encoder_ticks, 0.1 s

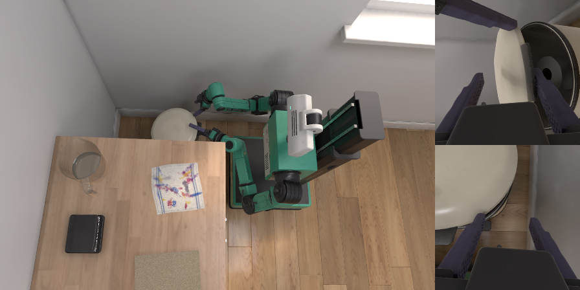R joints 4 19 -4 130 17 -110 19, 436 -269 438, 37 -2 -93, -6 -100 0, 62. L joints 18 10 -74 105 -30 -56 -21, 440 -154 449, 76 -49 -42, -46 5 -89, 67. Torso joints 293. Camera 479 402 1933, -10 -30 -95, -99 -1 10
2090,2266,2002,3531,2237,800,2264,62,2258,2166,1205,3246,1712,1415,1807,67,293

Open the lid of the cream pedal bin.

2090,2266,2003,3530,2238,800,2263,62,2282,2119,1215,3239,1648,1363,1823,67,293
